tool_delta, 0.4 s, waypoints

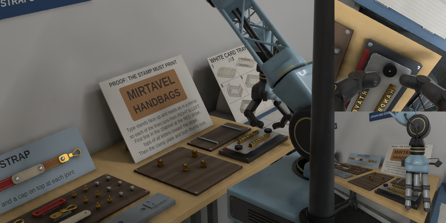R 310 770 1838, 0 100 -1, 94 0 -33, 29, tips 0 -27 158, 30 124 157, 0 25 160, -30 124 158. Base. Camera 809, -2 35 94, 100 6 0

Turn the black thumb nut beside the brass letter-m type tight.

R506502509501501496501t500500500i500499501m500500500r500502498 B500500500
